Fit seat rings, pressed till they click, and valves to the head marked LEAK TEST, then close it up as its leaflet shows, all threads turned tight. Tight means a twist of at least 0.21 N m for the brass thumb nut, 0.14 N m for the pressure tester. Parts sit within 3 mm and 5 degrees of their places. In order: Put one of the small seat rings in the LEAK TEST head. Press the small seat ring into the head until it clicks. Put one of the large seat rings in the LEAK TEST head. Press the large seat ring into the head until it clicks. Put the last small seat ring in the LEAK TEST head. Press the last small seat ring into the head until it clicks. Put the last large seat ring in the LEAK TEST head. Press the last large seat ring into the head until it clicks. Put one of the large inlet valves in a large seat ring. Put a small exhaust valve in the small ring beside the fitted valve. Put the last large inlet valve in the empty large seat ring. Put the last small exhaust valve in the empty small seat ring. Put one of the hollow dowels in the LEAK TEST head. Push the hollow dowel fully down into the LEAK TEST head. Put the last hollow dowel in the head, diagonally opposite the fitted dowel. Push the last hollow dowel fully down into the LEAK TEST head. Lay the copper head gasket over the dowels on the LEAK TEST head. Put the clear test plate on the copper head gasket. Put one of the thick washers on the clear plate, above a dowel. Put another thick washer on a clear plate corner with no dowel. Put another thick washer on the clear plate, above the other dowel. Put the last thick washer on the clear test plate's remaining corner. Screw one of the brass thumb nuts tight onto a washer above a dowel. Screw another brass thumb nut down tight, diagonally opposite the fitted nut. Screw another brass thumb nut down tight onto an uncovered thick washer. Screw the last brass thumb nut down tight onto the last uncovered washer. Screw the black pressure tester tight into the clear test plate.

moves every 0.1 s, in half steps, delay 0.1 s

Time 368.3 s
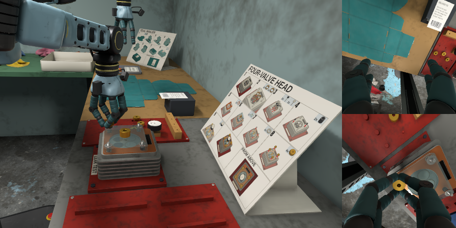C522 R461573406500600500581500441000t519493630i519505630m481506631r481495630e436503335 L451530527500600500548500412112t519566631i519434631m481434631r481566631e379487551

R496498498499652499500
R496498498499652499500
R497498500499652499500
R497498500500652500500
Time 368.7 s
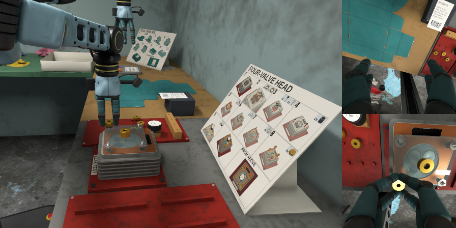C522 R461573406500600500504500400000t519493630i519505630m481506631r481495630e436503335 L451530527500600500548500412112t519566631i519434631m481434631r481566631e379487551

R497498500500652500500
R497498500500652500500
R497498500500650500500
R497498500500650500500
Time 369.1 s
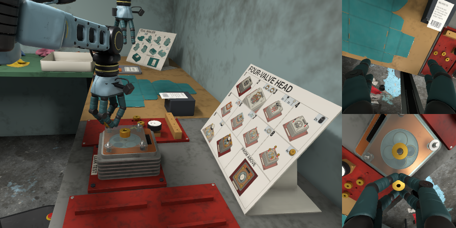C522 R461573406500600500425500434000t519493630i519505630m481506631r481495630e436503335 L451530527500600500548500412112t519566631i519434631m481434631r481566631e379487551

R499498499500652500500
R499498499500652500500
R499498499499652499500
R497498497499652499500
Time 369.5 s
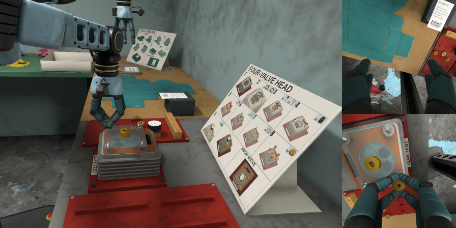C522 R461573406500600500401500517000t519494630i519505630m481506631r481495630e436503335 L451530527500600500548500412112t519566631i519434631m481434631r481566631e379487551

R497498497500652500500
R497498497500652500500
R496498498500652500500
R496498498500644500500
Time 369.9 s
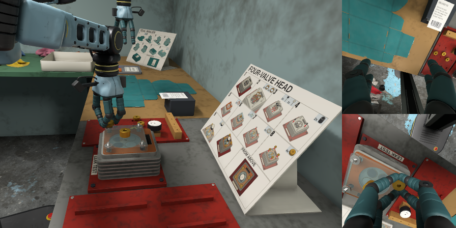C522 R461573406500600500452500588000t519494630i519505630m481506631r481495630e436503335 L451530527500600500548500412112t519566631i519434631m481434631r481566631e379487551

R496498498500602500500
R496498498500554500500
hold
hold
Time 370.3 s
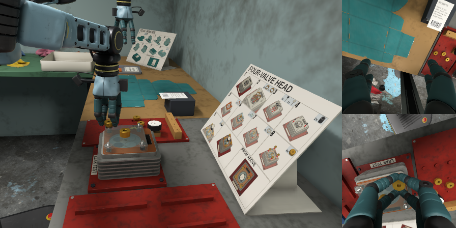C522 R461573406500600500506500600000t519494630i519505630m481506631r481495630e436503335 L451530527500600500548500412112t519566631i519434631m481434631r481566631e379487551

hold
R496498498500486500500t499506497i500490495m500489494r500509495
R496498498500466500500t499501499i500498499m500497498r500502499
R496498498500424500500t500492501i500508501m500507500r500492501
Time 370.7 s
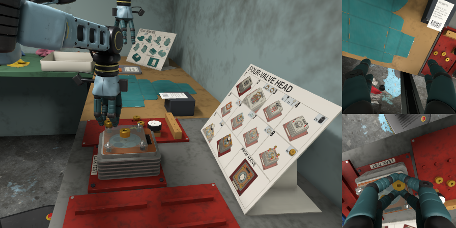C522 R461573406500600500503500600000t519494630i519505630m481506631r481495630e436503335 L451530527500600500548500412112t519566631i519434631m481434631r481566631e379487551

R496498498500388500500t500492501i500508501m500508501r500492501
R496498498500362500500i500508501m500508501r500492501
R497498500500352500500i500505500m500507500
R497498500500348500500i500502500m500504500
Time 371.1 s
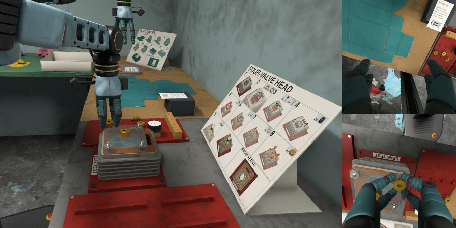C522 R461573406500600500443500582011t519486631i519513631m481513631r481487631e436502335 L451530527500600500548500412112t519566631i519434631m481434631r481566631e379487551

R497498500500348500500m500501500r500499500
R497500500500348500500m500499500
R499500499499348499500
R497498500499348499500
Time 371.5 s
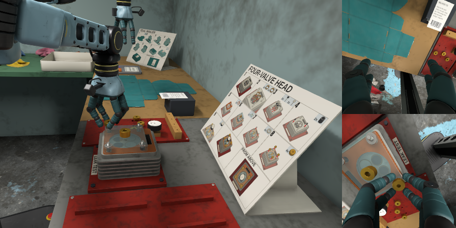C522 R461573406500600500400500506012t519486631i519515631m481515631r481485631e436502335 L451530527500600500548500412112t519566631i519434631m481434631r481566631e379487551

R497498500499348499500
R497498500500348500500
R497498500500348500500
R497498500500348500500
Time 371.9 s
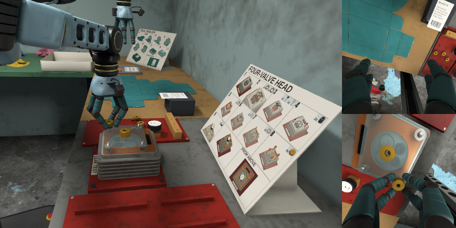C522 R461573406500600500433500426012t519486631i519515631m481515631r481485631e436502335 L451530527500600500548500412112t519566631i519434631m481434631r481566631e379487551

R497498500500348500500
R499500501500348500500
R499500501500348500500
R497498500500350500500
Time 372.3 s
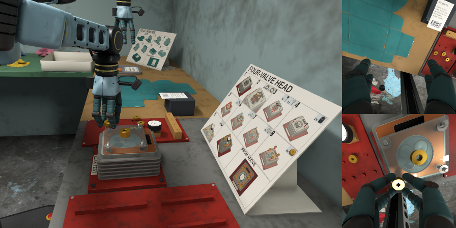C522 R461573406500600500516500401012t519486631i519515631m481515631r481485631e436503335 L451530527500600500548500412112t519566631i519434631m481434631r481566631e379487551

R497498500500350500500
R497498500500348500500
R499498499500348500500
R499498499500348500500
